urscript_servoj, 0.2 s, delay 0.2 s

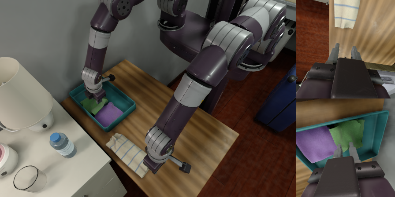R joints 5 49 36 66 -31 31 22, 500 -286 80, -1 -27 -96, 1 -96 27, 24. L joints -3 50 27 62 1 41 -88, 549 161 132, -1 -1 -100, -100 0 1, 40. Torso joints 812. Base. Camera 706 275 790, -43 -42 -80, -68 73 -2
servoj([0.0833, 0.8593, 0.6274, 1.1597, -0.5471, 0.5456, 0.3834]) # right
rq_move(189) # right
servoj([-0.0539, 0.8760, 0.4679, 1.0843, 0.0130, 0.7161, -1.5282]) # left
rq_move(146) # left
set_torso([0.812])
set_base([0.000, 0.000, 0.0000])

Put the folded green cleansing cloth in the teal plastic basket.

servoj([0.2356, 0.9105, 0.5067, 1.1842, -0.0854, 0.5410, -0.1691]) # right
rq_move(178) # right
set_base([0.000, 0.000, 0.0002])
